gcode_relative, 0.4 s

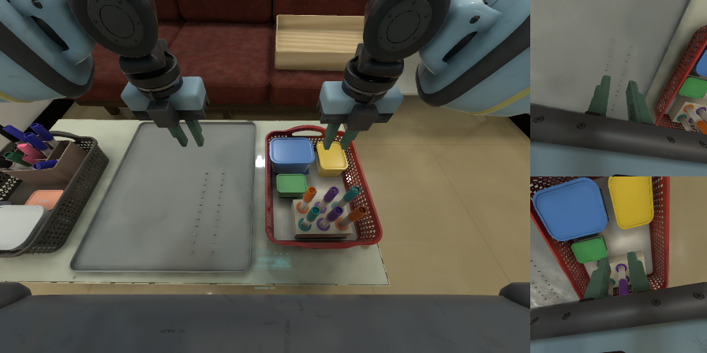R 557 -149 182, -1 -1 -100, 1 -100 1, 26. L 561 154 186, 1 0 -100, 2 -100 0, 24. Base. Head 0 60. Camera 310 -1 468, 50 0 -87, 0 -100 0

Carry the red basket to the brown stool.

T1 G91 G1 X0.0 Y0.0 Z0.0 A0.0 B0.0 C0.0 S25.0
M100 (base) 4.7 -57.7 0.0
